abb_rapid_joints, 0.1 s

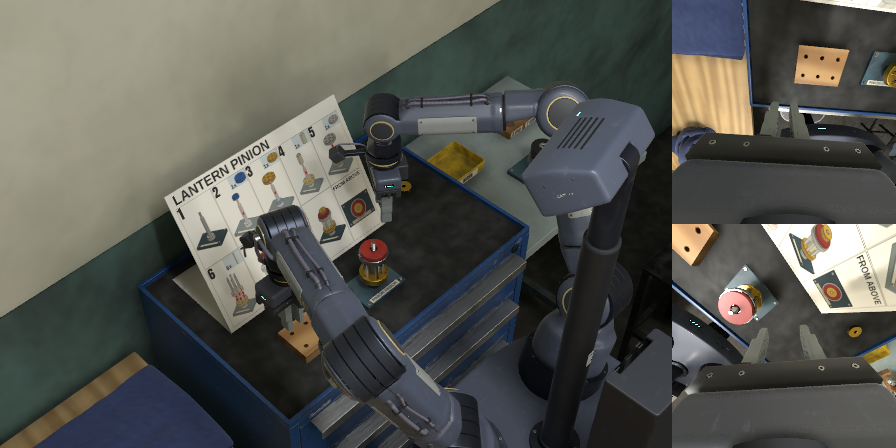R joints -6 32 30 81 -32 85 -14, 473 -79 149, -1 0 -100, 82 -58 -1, 45. L joints 45 8 60 101 -26 82 20, 385 239 162, 0 0 -100, -1 -100 0, 15. Torso joints 535. Base. Camera -466 896 1504, 52 -47 -72, -69 -72 -3
T_ROB_R: MoveAbsJ [-6.2,31.8,29.8,80.7,-31.5,84.6,-14.3], vmax, fine, tool0;
T_ROB_R: g_MoveTo 45.0;
T_ROB_L: MoveAbsJ [44.7,8.0,59.9,100.6,-26.5,81.9,20.2], vmax, fine, tool0;
T_ROB_L: g_MoveTo 14.8;
Set_torso [535.3];
Set_base [0.0,0.0,0.0];

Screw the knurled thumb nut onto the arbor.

T_ROB_R: MoveAbsJ [0.2,32.4,30.2,78.3,-33.4,84.3,-30.8], vmax, fine, tool0;
T_ROB_L: g_MoveTo 14.6;
Set_base [0.1,0.2,0.0];
